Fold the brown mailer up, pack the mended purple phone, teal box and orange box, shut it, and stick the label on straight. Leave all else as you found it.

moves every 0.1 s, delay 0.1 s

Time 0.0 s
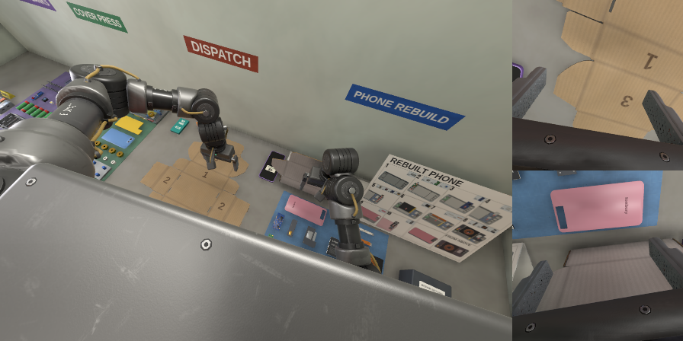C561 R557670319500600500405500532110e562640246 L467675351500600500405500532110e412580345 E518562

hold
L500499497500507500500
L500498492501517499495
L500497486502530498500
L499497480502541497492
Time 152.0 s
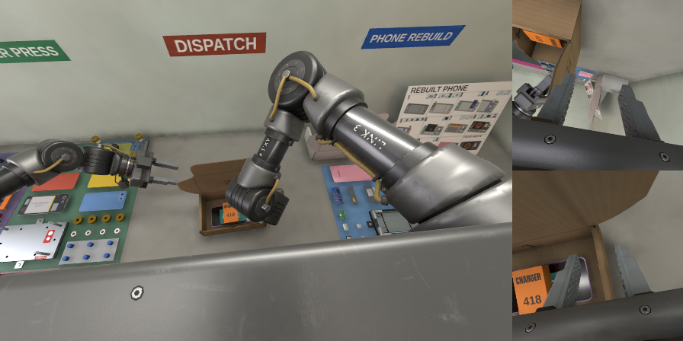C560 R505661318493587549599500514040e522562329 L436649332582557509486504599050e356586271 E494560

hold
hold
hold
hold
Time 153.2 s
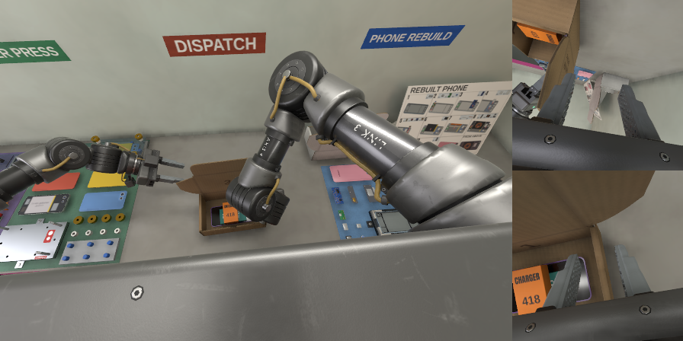C560 R505661318493587549599500514040e523563329 L439649333581557509486503599050e357587272 E494560

R500533499 L501500500
R501532500501500500480
R501523500e511525499
R500511500e509514501 L501500497500500500505
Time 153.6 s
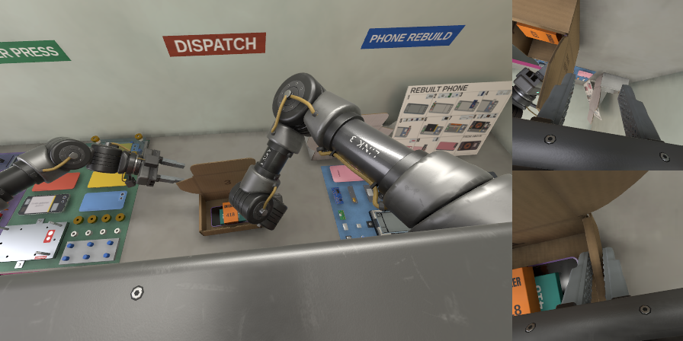C560 R505673318493586550599500514010e525572328 L439649333581557509486503599050e357587272 E494560

R500506499e506507501 L503500488
Re501504500 L507500477
R500506499499500500497 L514498468e490498481
R500506499499500500505 L520498465e492500482
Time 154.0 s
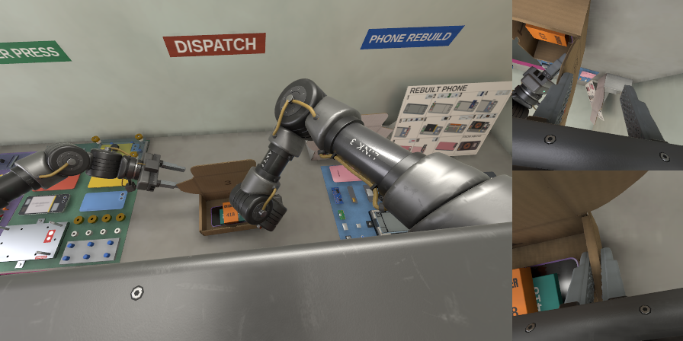C560 R505673319493586550599500514009e526575328 L440650327581558510486503599054e356587270 E494560

L528498472e498504491
L531499483500500499496
L532499495
L529499503499500499481
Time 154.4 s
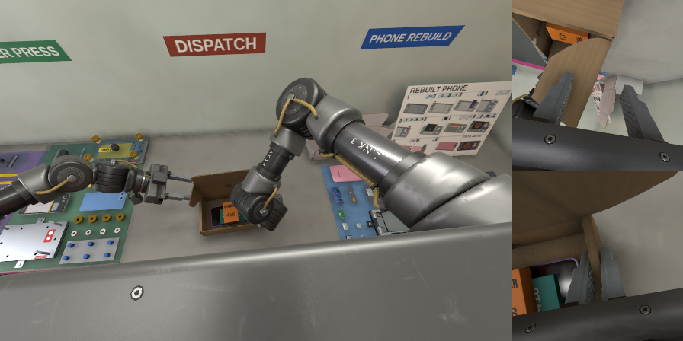C560 R505673319493586550599500514009e527575329 L450649318581557510486503599050e354588266 E494560

L525499508
L522500511500500500481
L516500510
L511500508500500500490
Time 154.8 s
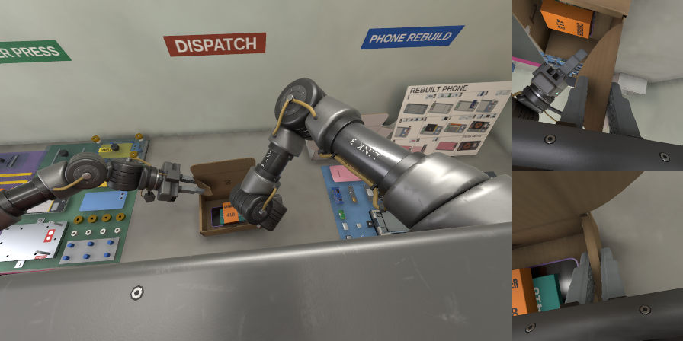C560 R505673319493586550599500514009e527575329 L459649320581557510486503599018e359592271 E494560

L505500505500500500482
hold
hold
R501505499499500500521
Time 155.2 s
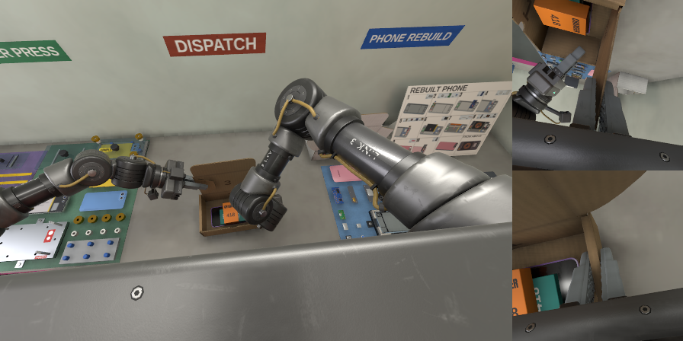C560 R505673319493586550599500514009e527575329 L460649322581557509487503599006e361593273 E494560

R501504499 L502500501499499500500
R502499498497502502513
R507478493490512511500
R513459485481523521486
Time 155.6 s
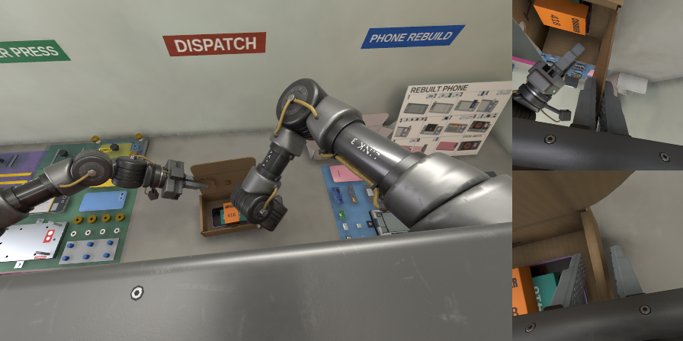C560 R506673318493587548599501513030e527575328 L461649321582557509486504599006e361593272 E494560

R520457486475530526500
R524467492471532525494
R525478501469533524500
R525484506467533524497e641501483
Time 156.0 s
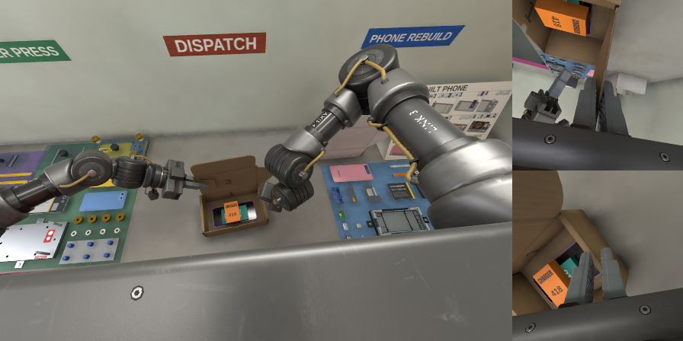C560 R513659313478595524591529470010e558565338 L460649322581557510486503599006e361593273 E494560

R525487510467533524500
R524488513466533524495
R521486520465534524500
R517484529465534523500
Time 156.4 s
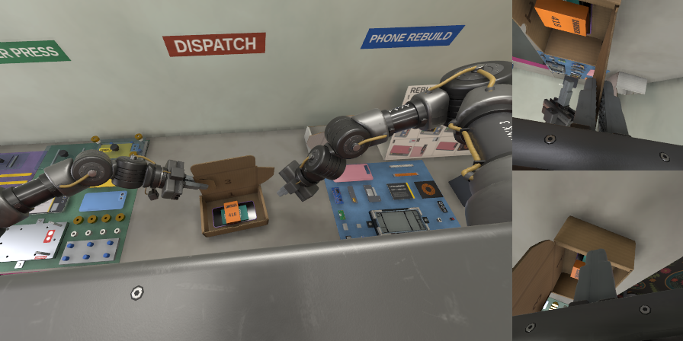C560 R522655317454589499557528423000e605566329 L460649322581557510486503599006e360593272 E494560

R504482542470531520500
R490482551475526515500e506502495
R475486541484516509500
R467492520492508504500
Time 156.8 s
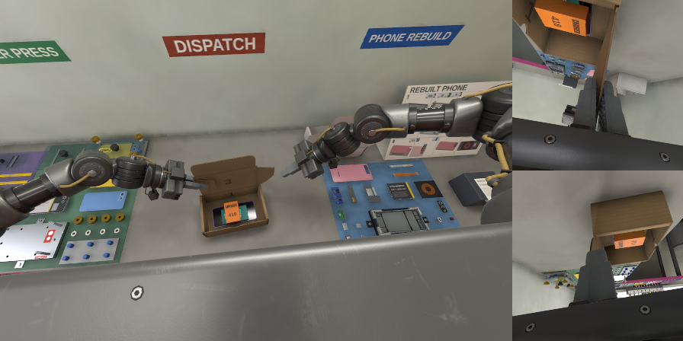C560 R522648334432573490518503402000e621568319 L460649322581558510486503599006e360593273 E494560

R474497492
R489498473
R496498462
R491499459
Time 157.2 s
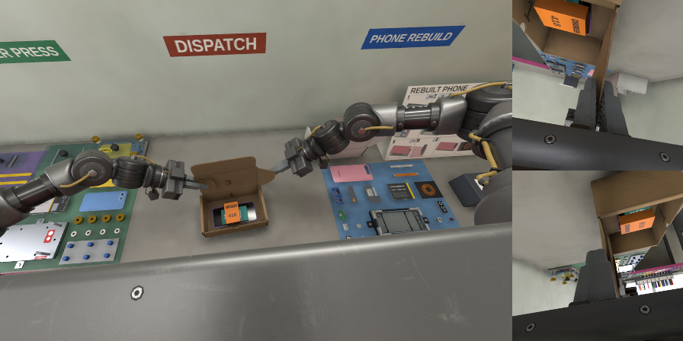C560 R515647331430571490514500401000e617570321 L461649321582557509487504599006e361593272 E494560

R481499465e492509503
R476499473e485507508
R476499483e482506510
R481500489e485505508
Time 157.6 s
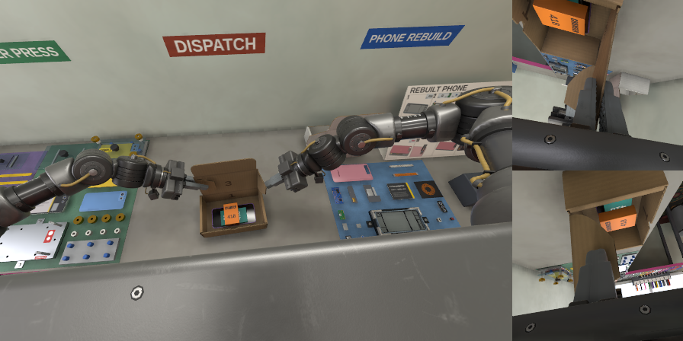C560 R508647319430571491514500401000e615573322 L461649321582557508488504599006e361593273 E494560

R489503491 L501501497506498501500
R496506489 L502501492514499502500
R501511484 L503503486523499503500
R503515481 L503504482530500504500
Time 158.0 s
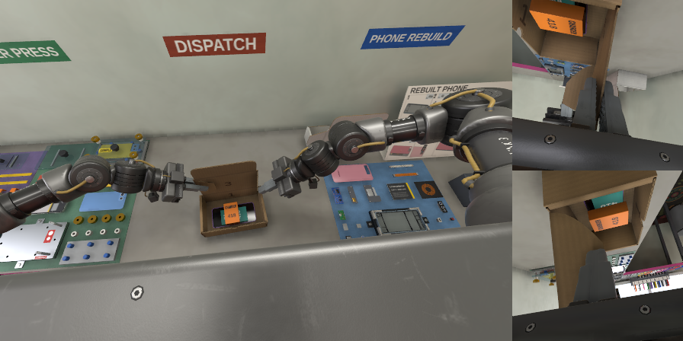C560 R504648315430571490514500401000e611575323 L461649320580557516486492599006e359594270 E494560

R503520480 L504507479534500505500
R502523481 L504510479536500505500
R502524484 L504512481534500504500
R502523488 L503512484530500504500
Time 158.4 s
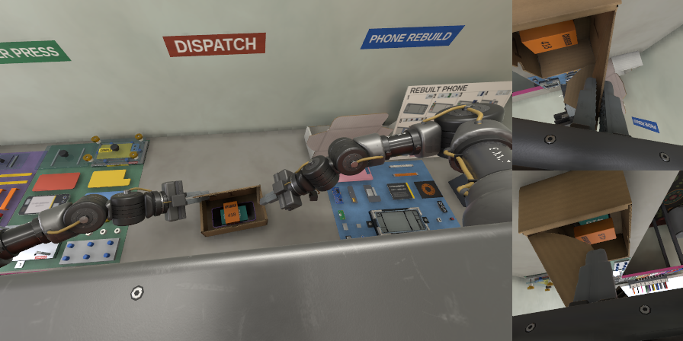C560 R505656307430571490514500401000e612582320 L462651313577549540488449585006e356598255 E494560

R501516494 L502509489520500503500
L501505494510500502500
hold
R500500500
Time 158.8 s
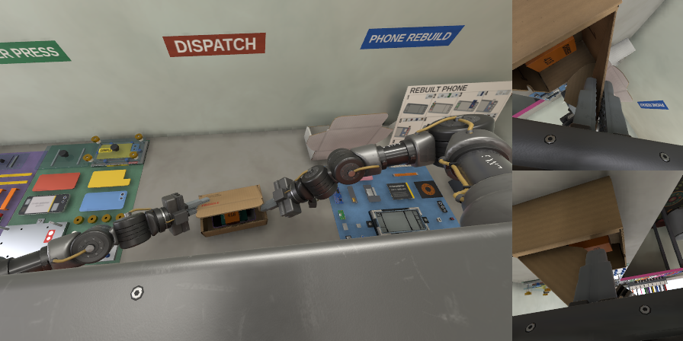C560 R505661305430571490514500401000e612587318 L462654309575541551490431571006e358604244 E494560

hold
hold
hold
R498500500
hold
